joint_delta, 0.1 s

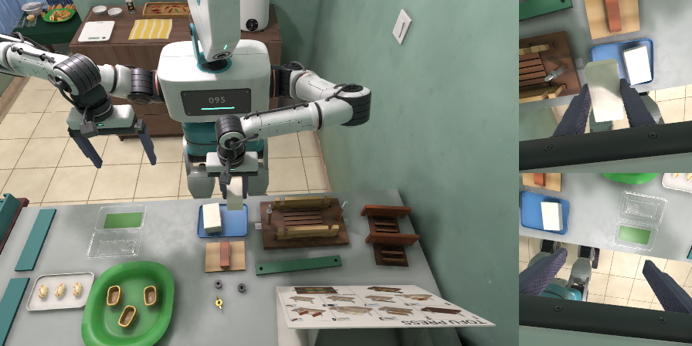R joints 152 51 -117 110 132 -100 54, 341 -240 1111, 0 0 -100, 0 -100 0, 128. L joints 115 21 -96 105 113 -86 80, 378 36 976, 0 0 -100, -5 -100 0, 46. Torso joints 299. Base. Camera 849 53 1712, -59 7 -80, 9 100 2

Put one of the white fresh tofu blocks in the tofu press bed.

R499500500502499502501500 L521571499519515474457498 T501 B500500500
